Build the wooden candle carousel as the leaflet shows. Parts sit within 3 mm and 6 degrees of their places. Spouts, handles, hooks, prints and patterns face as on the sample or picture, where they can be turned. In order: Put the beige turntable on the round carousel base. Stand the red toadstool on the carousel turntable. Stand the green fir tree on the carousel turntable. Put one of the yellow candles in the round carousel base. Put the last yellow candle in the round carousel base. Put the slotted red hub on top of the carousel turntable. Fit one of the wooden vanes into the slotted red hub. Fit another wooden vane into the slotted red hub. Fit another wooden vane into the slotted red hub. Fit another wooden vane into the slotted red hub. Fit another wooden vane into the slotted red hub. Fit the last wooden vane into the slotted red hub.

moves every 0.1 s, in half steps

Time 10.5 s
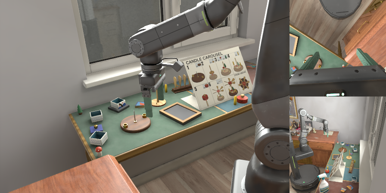C525 R499600443500600500465500406110e566496397

hold
B503497500
B512489500
B523479500
R498502506 B532470500
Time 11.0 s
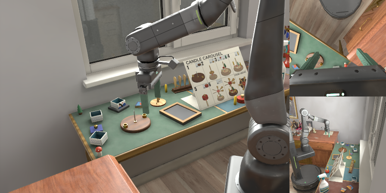C525 R495599450500600500465500406110e563496403

B539464500
B542461500
B540462499
B535467499
B528474500
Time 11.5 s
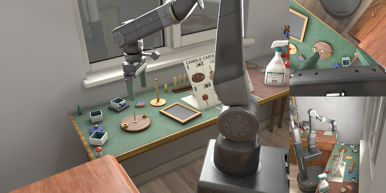C525 R482600477500600500465500406110e550496429

B519483500
hold
hold
hold
hold
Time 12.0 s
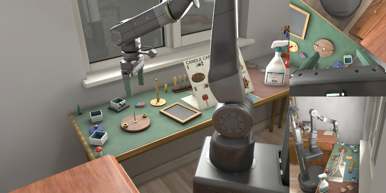C525 R481599480500600500465500406110e547496434

hold
hold
hold
R505502514500500500460
R510504533500498500460
R516508558500496500460
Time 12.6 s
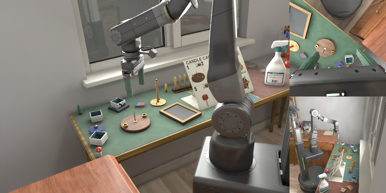C525 R481600483500600500465500406110e546496436

R521512577500494500500
R525514592500494500460
R528516600501494498463
R528516605503494500500
R528516605502494501500
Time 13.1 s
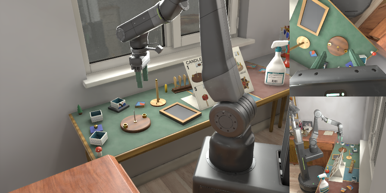C525 R487604506500600499470499405067e538499447

R529516603502494501500
R529516603501494498500
R529514603501494498500
R527514602503494500500
R527516602503494500500
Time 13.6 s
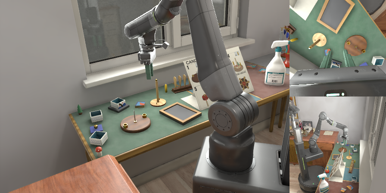C525 R496609538500600500476500403034e532505465

R527516602502494501500
R526518594500494500500
R523520578501494498500
R514526551
R507528523
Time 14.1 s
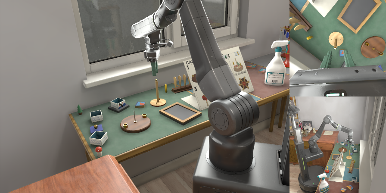C525 R502615561501600499481500402034e529515483

R504520505
R503510500
R501502498
hold
hold
hold
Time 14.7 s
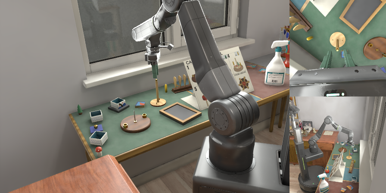C525 R502618562501600500481500402034e528516484

hold
hold
R501498496
R502496494
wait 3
R503512500
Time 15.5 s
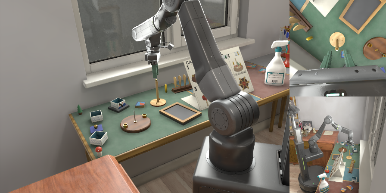C525 R502618562501600500481500402034e528516484

R503526500500498503500
R503542500
R503554500
R503560500
R501556498
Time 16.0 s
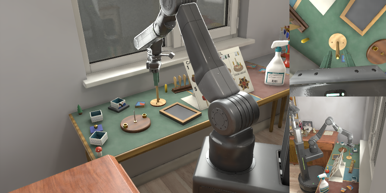C525 R503629562499600500482500402034e526520489

R501544496
R500528497
R501514498
R501506498
hold
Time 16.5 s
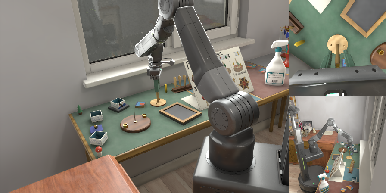C525 R503638562499600500482500402034e525523492

hold
R501498498500500500466
hold
hold
hold
hold
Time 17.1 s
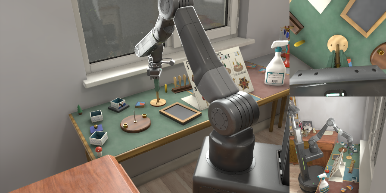C525 R503638562500600500482500402011e525523492

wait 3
R501484498
R499468494500502500500
R494454485500506500500
R485448471500514500500
R475452450500524500500
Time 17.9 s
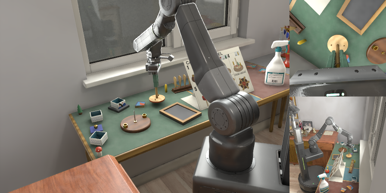C525 R501629559499600500477500403011e526518487

R466460433500530500500
R461462427500534500500
R459462425500534500500
R461464427499534502500
R461464427499534502500
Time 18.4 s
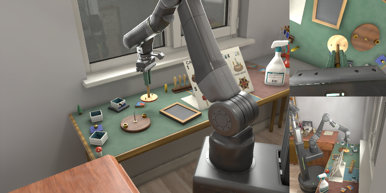C525 R492620542500600501451500413011e526510471

R461462427500536500500
R461462427500536500500
R462464425499534502500
R462464428499534502500
R465466435500530500500
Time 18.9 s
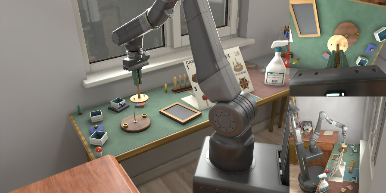C525 R481611523499600501425500434011e528504457

R470474444500526500500
R479490461500518500500
R490504477502510501500
R497508490499506502500
R501506496499502502500
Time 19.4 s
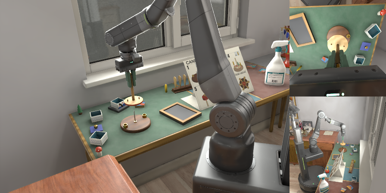C525 R475607512499600501414500449011e529502452

hold
hold
hold
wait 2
R498512499
R498526499
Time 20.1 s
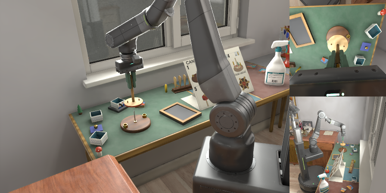C525 R474610512499600501414499449011e528502452

R498536496
R498538496
R498532496
R500520497
R501512498
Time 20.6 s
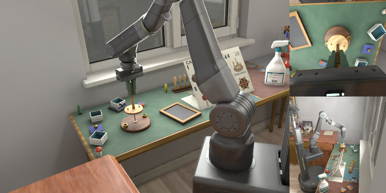C525 R474618511499600501414499449011e524504455

R501514498
R501524498
R501536498
R501544498
R501546498
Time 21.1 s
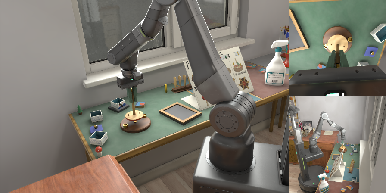C525 R474628511499600501414500449011e520507458

R501538498
R503528500
R503516500
R501506498
hold
R501500498
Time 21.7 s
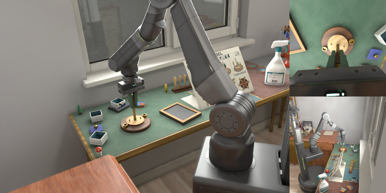C525 R474633511499600501414499449011e517509460

hold
hold
R501500498500500500514
hold
hold
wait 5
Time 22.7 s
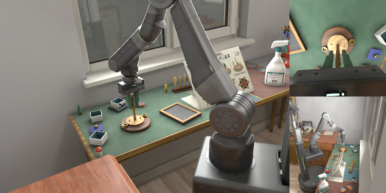C525 R474634511499600501414499449025e516509460

R501484498
R501464498
R502438497
R499420494502502501518
R488418476504508501500
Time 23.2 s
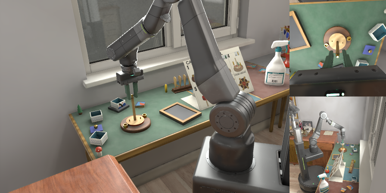C525 R473619510498600502413499450025e523505456

R474430455509516502500
R462470435514522505500
R452512422515528507500
R450534418516528505500
R450540418516528505500
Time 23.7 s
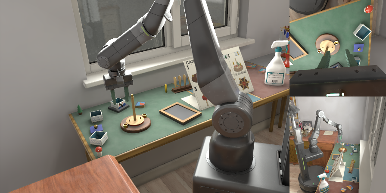C525 R461618491497599516404501471043e525502443

R451542419516528505500
R451544419515528504500
R451542419515530504500
R453542420516530502500
R454540419516528502500
